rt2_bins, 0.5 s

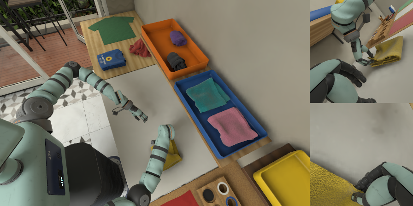R 580 -2 823, 6 -44 -89, 31 86 -41, 0, tips 13 33 104, 17 46 105, 4 46 105. L 480 166 867, 18 -30 -94, -67 66 -34, 34, tips 13 -16 105, 18 -63 105, 4 -63 106. Base. Camera 405 -198 1696, 21 46 -86, 92 -39 1

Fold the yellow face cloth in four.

0 127 126 129 129 131 130 229 126 108 136 129 141 132 127 137 131 128 128 128 128 128 128 148 128 128 128 128 128 128 128 128 128 128 128 128
